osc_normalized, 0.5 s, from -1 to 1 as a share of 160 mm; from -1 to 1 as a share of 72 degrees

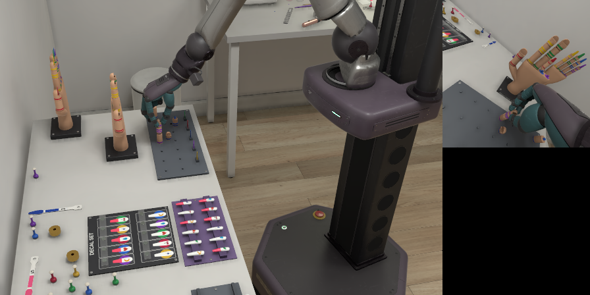R 526 -198 840, 3 -2 -100, 97 -24 3, 4, tips 15 36 124, 24 55 126, 6 57 125, -10 43 56, -22 42 51. Base. Camera 922 966 1629, -37 -72 -58, -90 44 1

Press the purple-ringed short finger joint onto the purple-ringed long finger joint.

[-0.013, 0.007, -0.061, -0.007, 0.002, 0.000, 1.00, 0.003, 0.016, -0.009, -0.003, -0.006, -0.006, 0.000, -0.006, -0.003, 0.001, 0.006, -0.007, 0.000, 0.000, 0.000, 0.000, 0.000, 0.000]
